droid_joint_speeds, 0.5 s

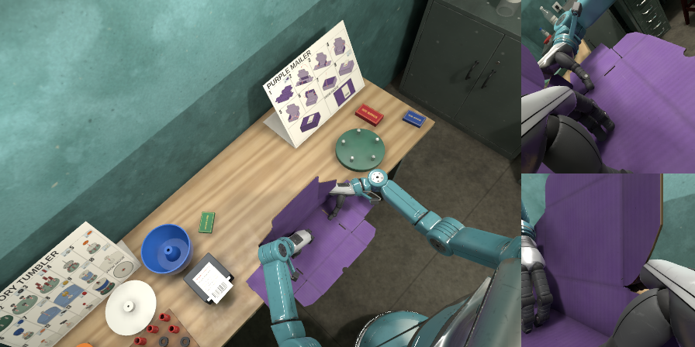R joints 41 4 3 58 82 -64 -42, 615 -90 836, 1 83 -56, 84 30 46, 76, tips 17 2 125, 22 93 126, 4 93 126. L joints 69 16 -61 59 86 -69 -58, 574 51 817, 1 -1 -100, -4 100 -1, 52, tips 15 -13 124, 21 -81 126, 4 -78 125. Torso joints 263. Base. Camera 327 288 2067, 39 -24 -89, -69 -71 -11

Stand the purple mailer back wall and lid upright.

[0.01, 0.00, 0.01, -0.04, 0.01, 0.00, -0.04, 0.19, -0.007, -0.004, -0.001, 0.000, 0.000, 0.000, 0.000, 0.000, 0.000, 0.00, 0.00, 0.00, -0.01, 0.00, 0.00, 0.00, 0.64, 0.002, -0.006, 0.001, -0.001, 0.009, 0.000, 0.000, 0.000, 0.000, 0.000, 0.000, 0.000, 0.000]
